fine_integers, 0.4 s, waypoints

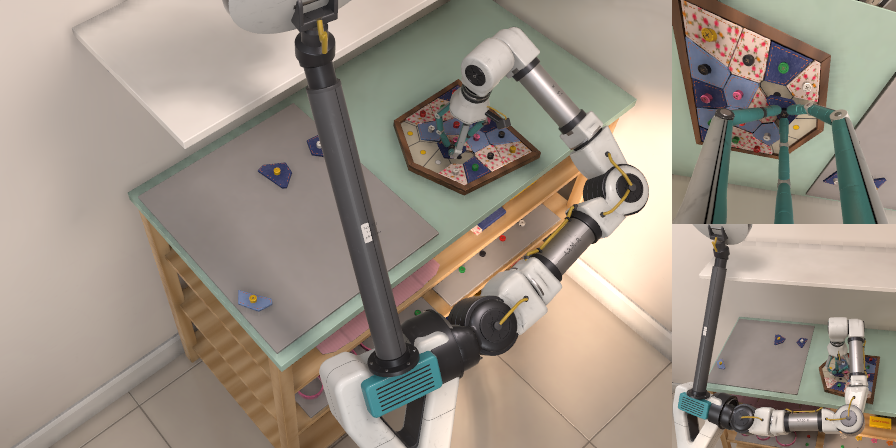R 617 -415 55, 17 2 -98, 7 100 3, 11, tips 0 -12 199, 10 6 199, -11 6 199. Base. Camera -341 362 1445, 52 -26 -81, -45 -89 0
61730,-41457,5537,1034,29653,360,1106,0,-1165,19857,968,607,19858,-1102,633,19900,0,0,0

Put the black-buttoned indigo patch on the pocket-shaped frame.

61315,-43029,5267,1182,29693,268,0,0,-841,19753,460,381,19664,-568,326,19695,8,-10,-2
